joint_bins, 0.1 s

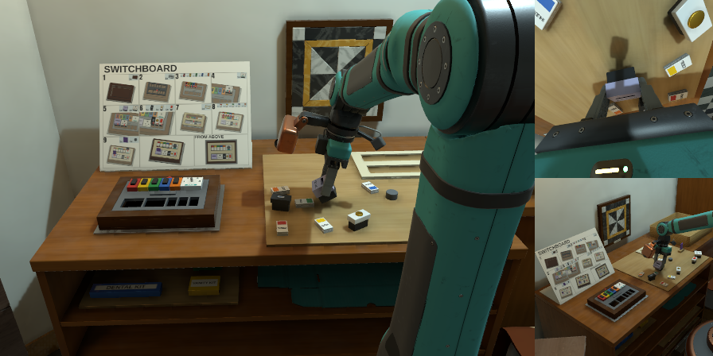R joints -9 -8 122 13 66 -89, 532 123 838, -1 20 -98, -100 -5 0, 48. Camera -379 145 1318, 88 11 -46, 12 -99 -1

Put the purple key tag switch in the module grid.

137 129 131 146 131 111 89
